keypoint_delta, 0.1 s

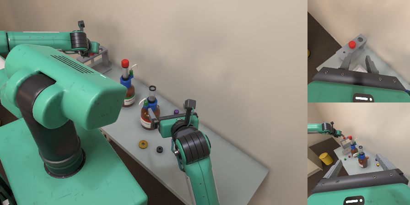R 85 624 557, -23 34 91, 97 0 25, 110. L -258 755 1042, 7 70 71, 100 0 -9, 44. Base. Camera 1768, 4 73 68, 100 -6 0

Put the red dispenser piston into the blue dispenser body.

R500500500 L485514523490488515490488507 B500500500
